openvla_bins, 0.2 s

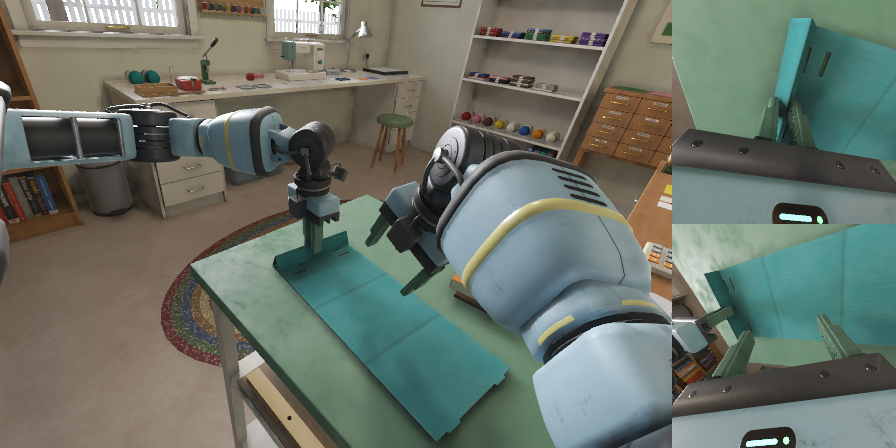R 84 59 512, -30 59 75, 53 76 -38, 82. L -48 42 693, -3 87 48, 61 40 -68, 14. Base. Camera 429, 7 -85 -52

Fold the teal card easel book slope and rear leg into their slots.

158 132 87 114 131 118 241 127 127 128 119 131 122 16 128 128 128
